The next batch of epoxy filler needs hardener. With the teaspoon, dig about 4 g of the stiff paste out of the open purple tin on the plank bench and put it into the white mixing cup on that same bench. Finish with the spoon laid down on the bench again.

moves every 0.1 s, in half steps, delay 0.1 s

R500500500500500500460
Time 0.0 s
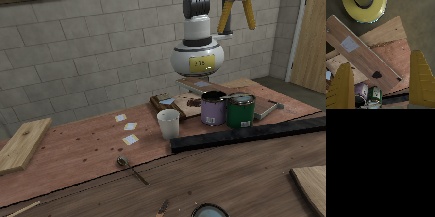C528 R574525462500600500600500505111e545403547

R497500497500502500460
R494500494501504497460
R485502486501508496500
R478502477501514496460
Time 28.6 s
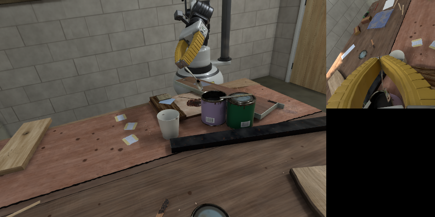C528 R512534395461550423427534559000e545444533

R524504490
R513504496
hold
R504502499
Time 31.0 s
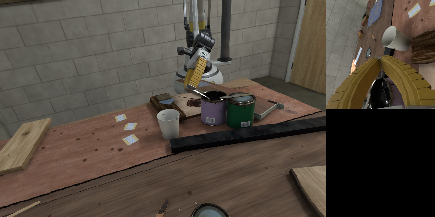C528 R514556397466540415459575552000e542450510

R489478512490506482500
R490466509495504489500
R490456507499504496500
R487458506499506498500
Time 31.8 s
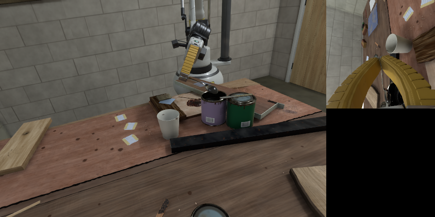C528 R509547401461542418481583552000e543446524

R489518518501534477500
R490520516500534475500
R493516517500534475500
R496516514500532475500
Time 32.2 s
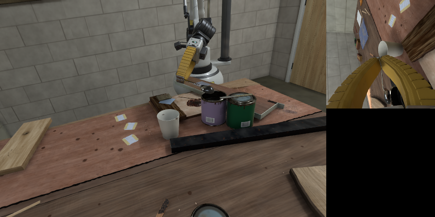C528 R507551405450549429508584553000e544446523

R498516513503532476500
R500516513501532477500
R502514512500534475500
R504514511500532475500
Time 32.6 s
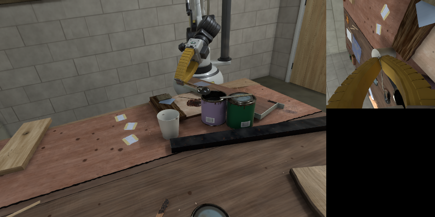C528 R506554408445559441534581549000e545446522

R505512511502532474500
R509510508501532477500
R510510505501534477500
R512510505501532477500
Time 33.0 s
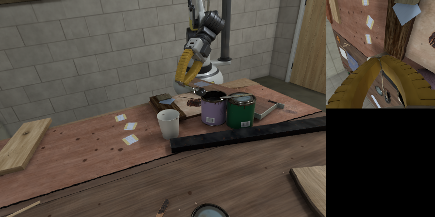C528 R508556410444569455558572538000e545447521

R511508503500532475500
R513506502500532475500
R514504498500532475500
R516502497500532475500
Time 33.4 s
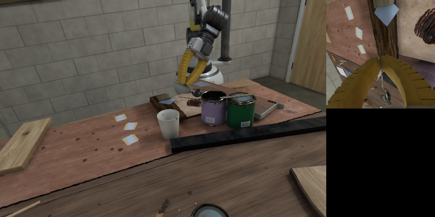C528 R510558410448579468577560523000e545447518

R515500495500532475500
R513500494500530475500
R508502491502524472500
R499504490502518468500
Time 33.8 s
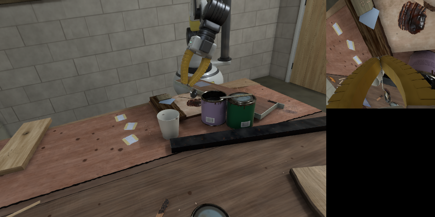C528 R513558409457588479589545505000e544448516

R490508488501510464500
R484510488501502462500
R479510488500500460500
R477510488500500458500
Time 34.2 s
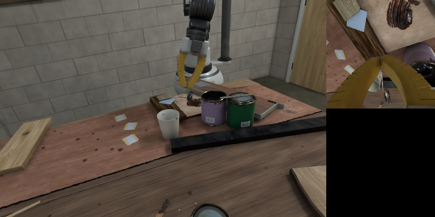C528 R511560407479596483598521500000e540449513

R477510488500500460500
R478510490502500460500
R478510490502500460500
R480510490501500462500
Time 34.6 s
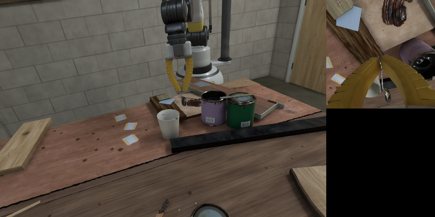C528 R507562405508598484600492500000e532453507

R485506492500500473500
R490504495500498481500
hold
R497500499
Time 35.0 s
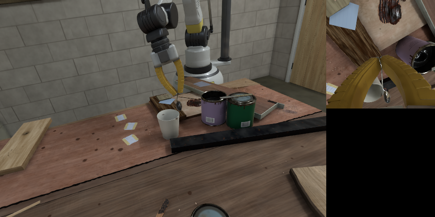C528 R504563403526595485597474500000e527455503

hold
hold
hold
hold
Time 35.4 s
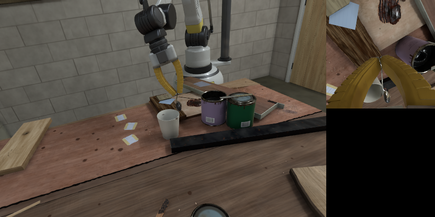C528 R504563403526595485597474500000e527455503

hold
hold
hold
hold
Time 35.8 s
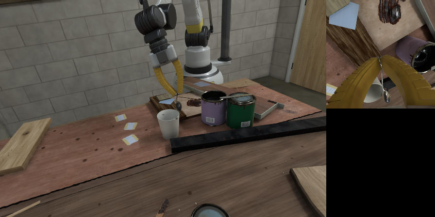C528 R504563403526595485597474500000e527455503

hold
hold
R500502500499500498500
R500506500
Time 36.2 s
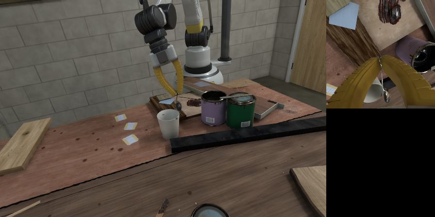C528 R504563403526595485597474500000e527456503

R498510501501500496500
R498514501500500494500
R496516499
R496516499
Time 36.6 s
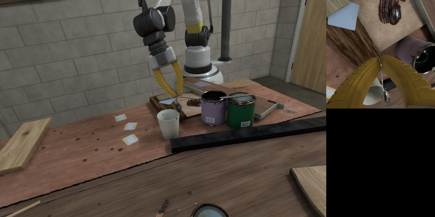C528 R504565403529595485596471500000e526457501

R496514499500500506500
R496514499500502513500
R498514501499502517500
R500516500500500521500
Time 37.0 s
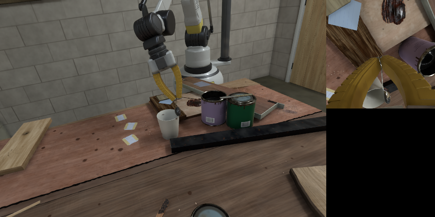C528 R503568403524596484597476500000e527457501

R500514500499500523500
R500512500499500523500
R500510500500500519500
R500506500500500513500
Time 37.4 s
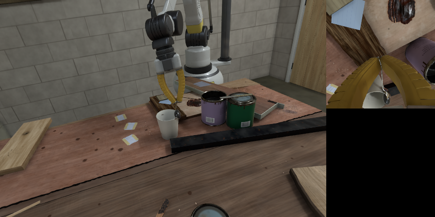C528 R503571403509598484600491500000e530455502

hold
R501500502
hold
hold
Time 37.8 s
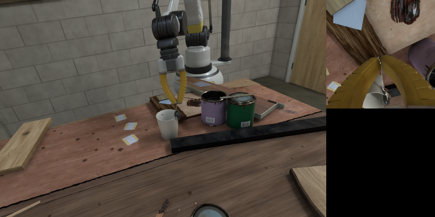C528 R503572403505599484600495500000e531455502

R500500500
hold
hold
R500502500499500504500
